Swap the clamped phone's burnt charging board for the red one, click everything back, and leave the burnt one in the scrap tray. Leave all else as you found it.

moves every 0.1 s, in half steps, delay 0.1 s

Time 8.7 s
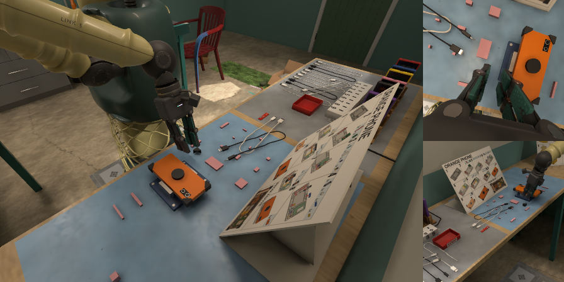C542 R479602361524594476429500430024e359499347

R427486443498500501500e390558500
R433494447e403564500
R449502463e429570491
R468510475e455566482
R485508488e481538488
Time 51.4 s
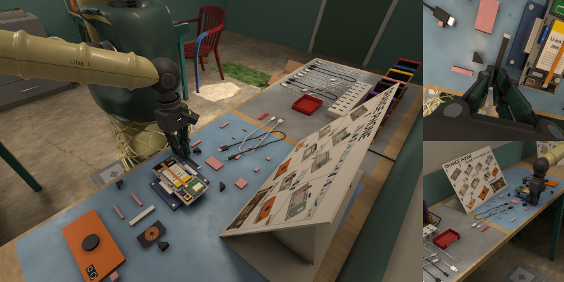C542 R474615368509599491429500430011e363518333

hold
hold
hold
R501498502
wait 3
R500494500
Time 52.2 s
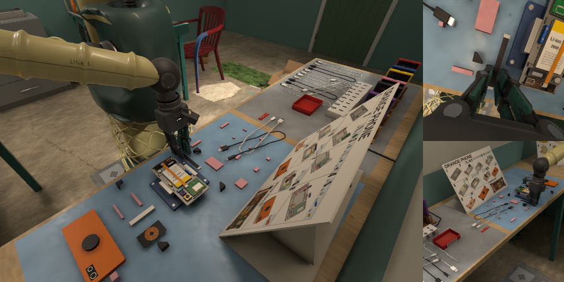C542 R474615368509599491429500430016e363518333

R499484498
R497468491
R493454479500500500497e468502507
R487444456500500500497e451510506
R481440433e441516508
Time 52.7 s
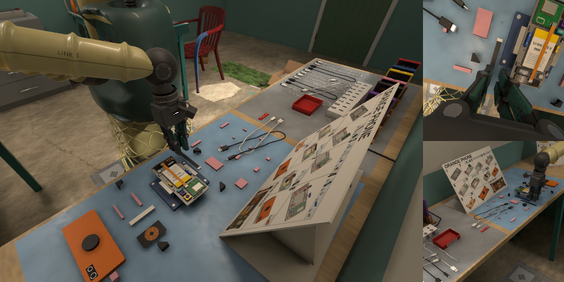C542 R473607364509599491429500430013e358518334

R476454419e441524506
R477476421e449530501
R485506444
R492526471
R497522492
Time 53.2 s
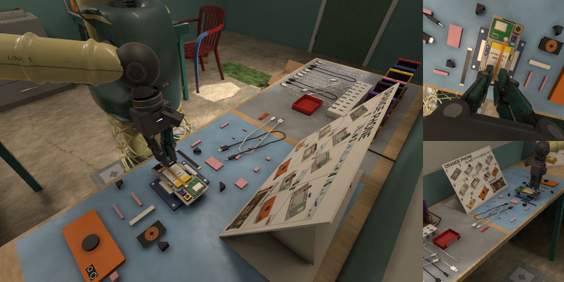C542 R467601346509599491429501430013e345525335

hold
R501500502
hold
hold
R500508500
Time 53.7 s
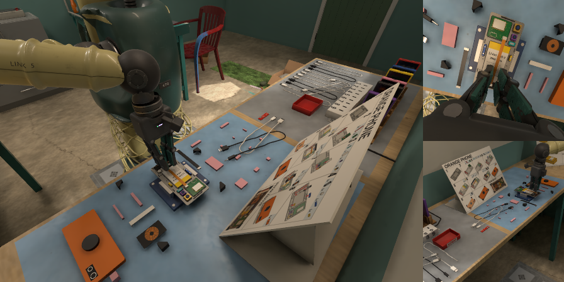C542 R467602346509599491429500430013e345525335

R500516500
R501516502
R501514502
R501512502
R500510500
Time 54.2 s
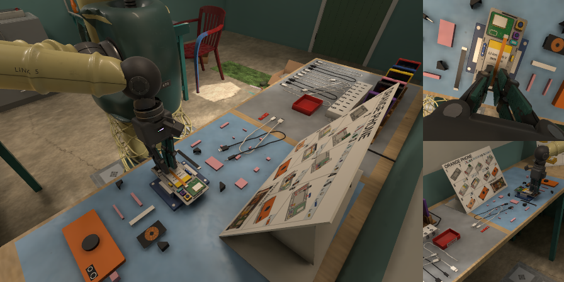C542 R467606346509599491429500430013e345526334

R500504500
hold
hold
R500502500500500500487
hold
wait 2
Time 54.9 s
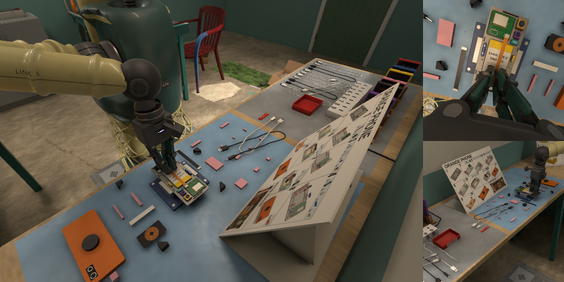C542 R467607346509599491429500430008e345527334

R500500500
R500496500
R500492500
R501492502
R501490502
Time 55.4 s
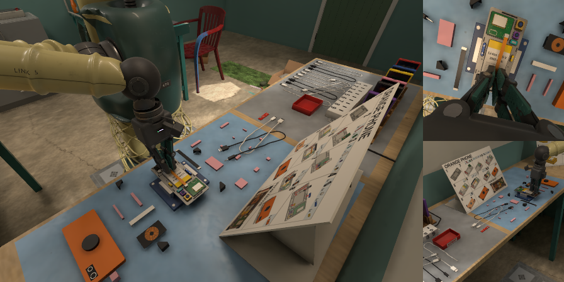C542 R467606346509599491429500430007e345526334

R503484501
R491482499
R475486496e468518505
R452492491e445536507
R432500488e426550511
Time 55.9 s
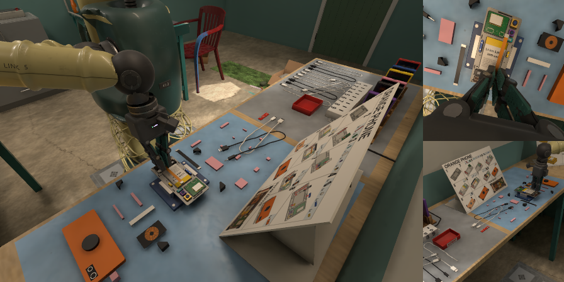C542 R463602345509599491429500430007e341527335

R424514488e418562514
R426532490e424570514
R446544491e446564508
R471546495e473540503
R489536498
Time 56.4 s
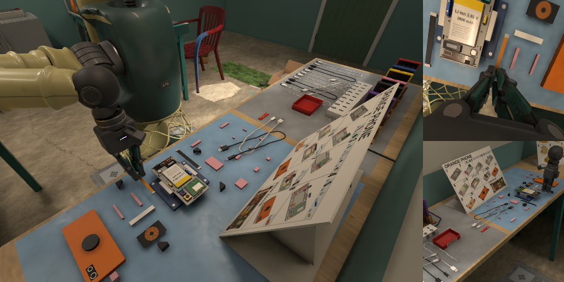C542 R446610342510599491429501430007e321544338

R496520501
R499512503
R500508500
R502506499
hold
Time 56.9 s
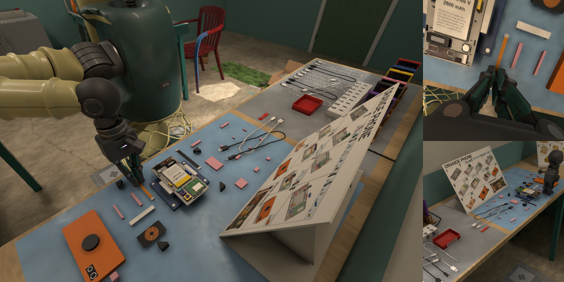C542 R445615341509599491429500430007e320547338

hold
hold
R501500502500500500510
R501500502500500500507
hold
hold
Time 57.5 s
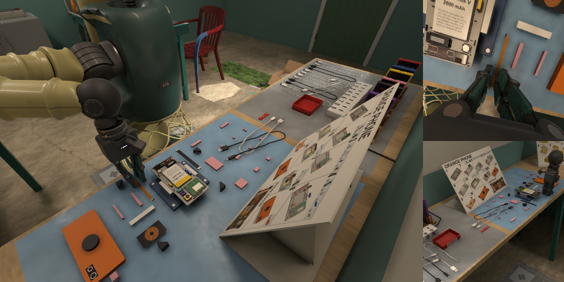C542 R445615342509599491429500430014e320547338

hold
hold
R500492500
R503484501
R505472502
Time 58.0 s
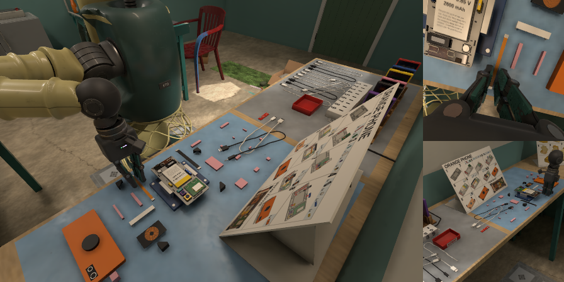C542 R445614342509599491429500430014e320547338

R514464504
R532458508497500499500
R553458511497500497500
R562466514497500497500e564442490
R562478514497500497500e564450488
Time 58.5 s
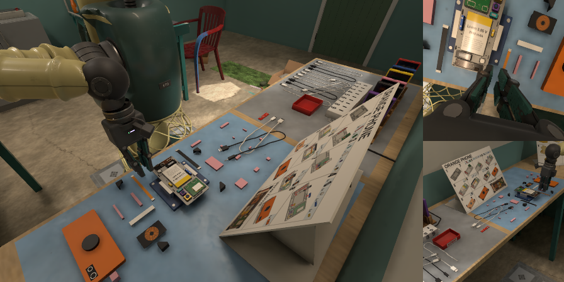C542 R454604343511599489429500430014e327538337

R548492511e550466491
R532500506499500498500
R516502503
R505500502499500498500
hold
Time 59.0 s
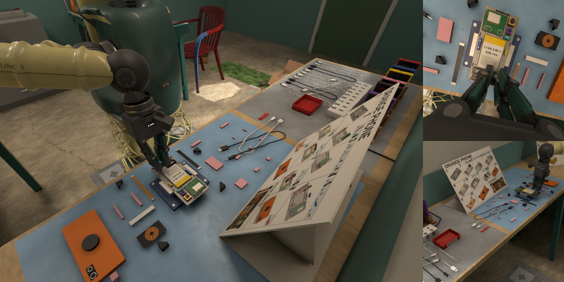C542 R463603345512599488428500430014e339529336

hold
R500508500
R500516500
R500518500
R500516500
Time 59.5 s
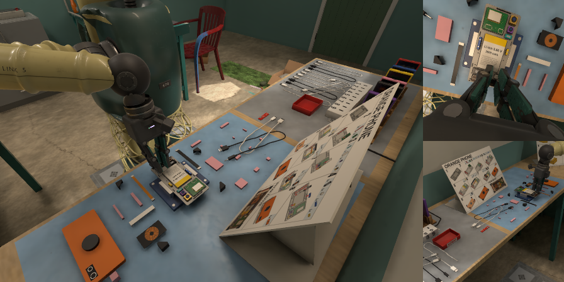C542 R463605345512599488429500430014e339529335

R500512500
R501508502
hold
hold
R501504502500500500486
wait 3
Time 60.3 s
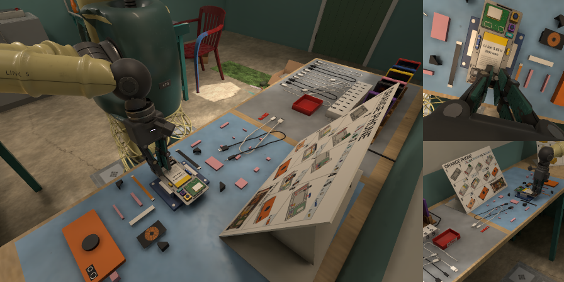C542 R463607345512598487429500430014e339529335

hold
hold
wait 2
R502500499
R502494499
R500490500
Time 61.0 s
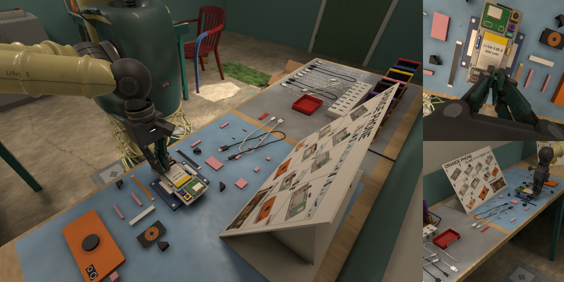C542 R463607345512599488429500430008e339529335

R500488500
R501490502
R503492501
R502490499
R500484500
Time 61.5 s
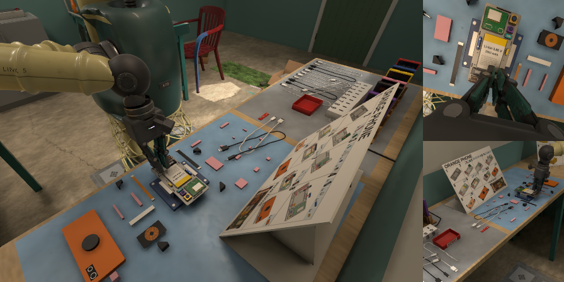C542 R463605345512598488429500430008e339529335

R512484509
R531490521e537478496
R555496536e567464491
R577498549e594448495
R588498558e609444498
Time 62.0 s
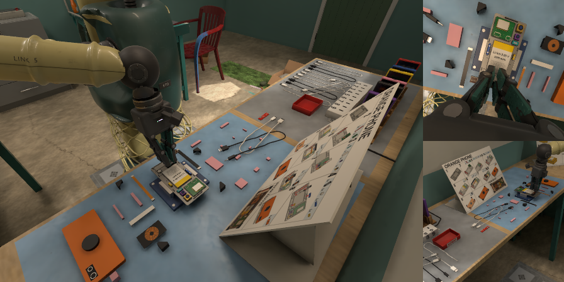C542 R470602350512599488428500430008e347523335

R592498563e615448502
R591498561e615454507
R593500561e613462509
R593500561e613468514
R591500561e612472518
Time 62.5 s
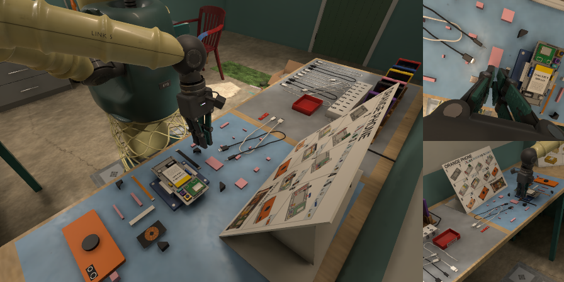C542 R494601366511599487428499430008e379509337

R593500561e612476522
R593502561e610482525
R593502561e608486530
R591502561499498498500e603490534
R591500561e602494536
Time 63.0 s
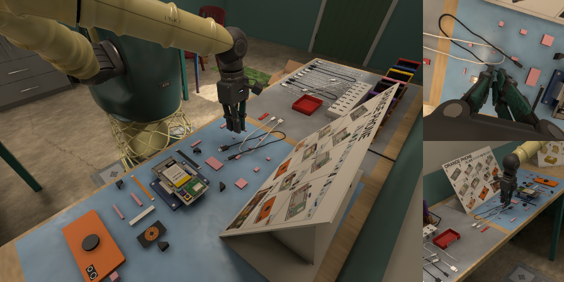C542 R520602383511599487428499430008e411503344

R593500561e600498537
R595500560e597502540
R593502561e594506545
R593502561e592508546
R593500561e589512549
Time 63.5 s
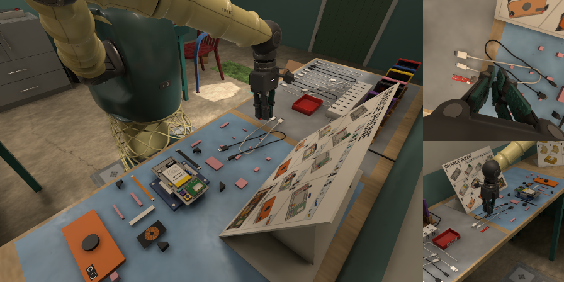C542 R545602400511599487429499430008e439503355

R593502559e586516551
R593502559e584518553
R593502559e583520556
R593504561e580524559
R591504559e577528562
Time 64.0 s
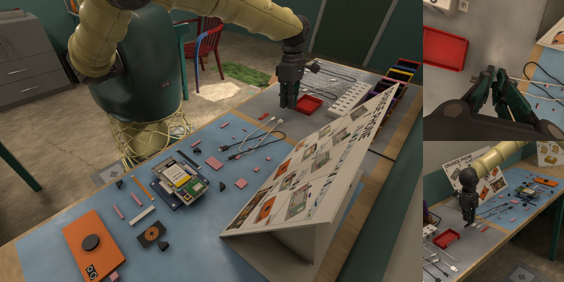C542 R570603416511599487429499430008e464507370

R587504556e570530560
R576502548e559528554
R554504534
R532504519
R513500506
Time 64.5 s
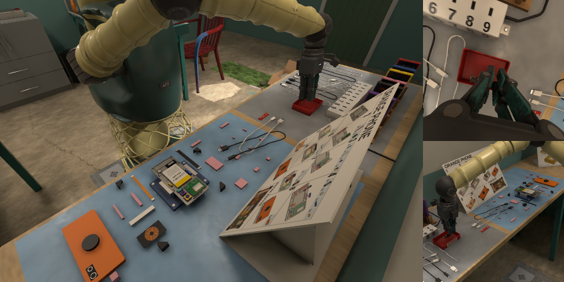C542 R592604431511599487429499430008e482515386

hold
R499498498
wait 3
R499498498
hold
R499500498
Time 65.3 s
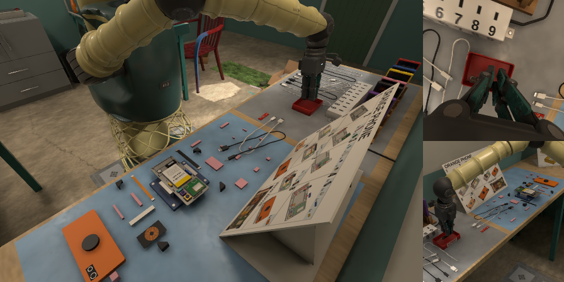C542 R593604431512598487429500429008e483515387

hold
R500500500
R500502500
R498512501
R498522501
R498528501
R498528501e504514492
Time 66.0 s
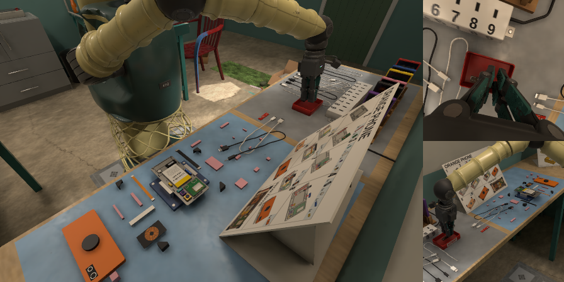C542 R593607431512598487429500430008e483516387

R498524501502498499500
R500518500
R500510500500500500500
R500506500
R500504500
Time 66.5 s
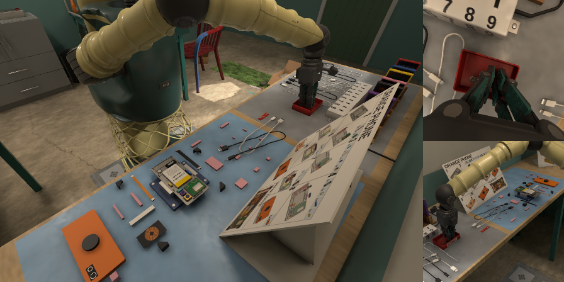C542 R593613431512599488429500429008e484519386

hold
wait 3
R499502503
hold
hold
hold
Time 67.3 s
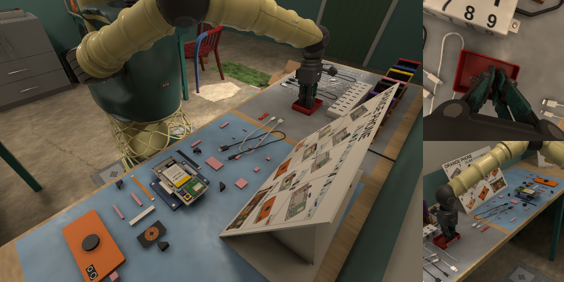C542 R593613431512598488429500429008e484519386

R500502500500500500510
R500502500500500500506
hold
hold
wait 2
R500494500
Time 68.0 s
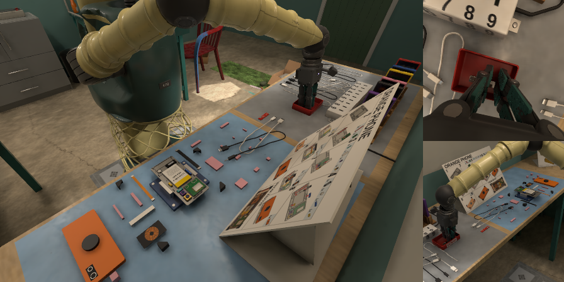C542 R593613431512599488429500429014e484519386

R500486500
R500474500
R497468499
R483474493499500498500e481484488
R463486485497500497500e471478476
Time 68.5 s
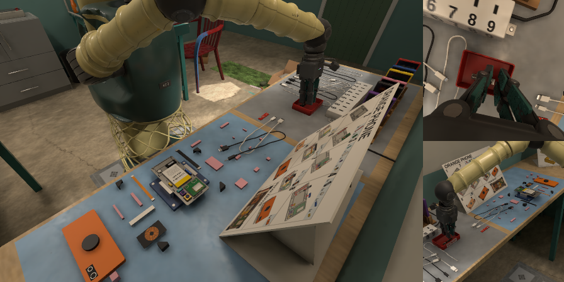C542 R592608431513598488429500429014e483516387

R440492474497500497500e455466467
R424496470496502495500e443458463
R416498466494502496500e436458461
R413500465494500496500e432458464
R413502463494500496500e431460467
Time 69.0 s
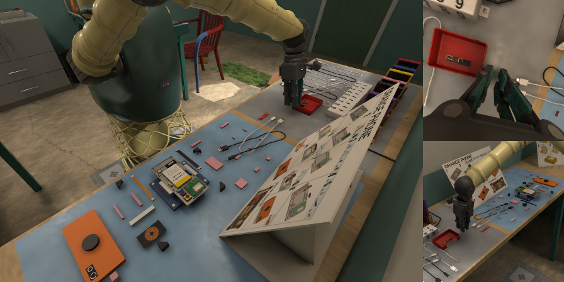C542 R573606423517597483429500430014e469507377

R412502465495500498500e432464469
R417502468495500498500e435468472
R426506469495502498500e443474476
R445506477497502499500
R465506485497500499500
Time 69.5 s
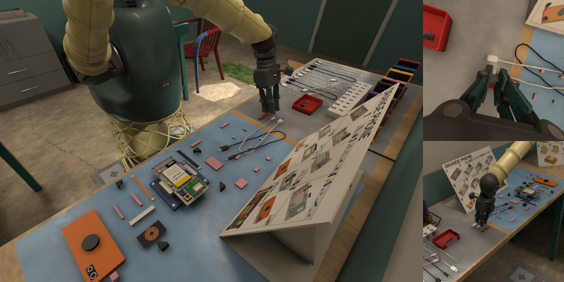C542 R551607414522595479429500430014e451497369

R483506493
hold
hold
hold
R500510500
R500520500
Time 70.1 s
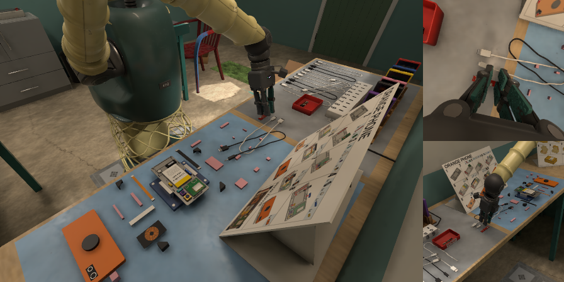C542 R548608413522595478429500430014e447495368

R500522500
R500518500e509510495
R500514500
R500510500
hold
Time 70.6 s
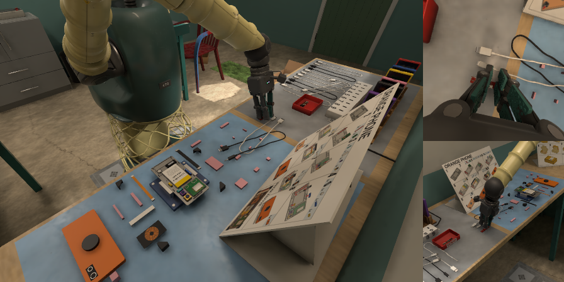C542 R548613413522595478429500430014e450497368

hold
hold
hold
hold
R500502500500500500493
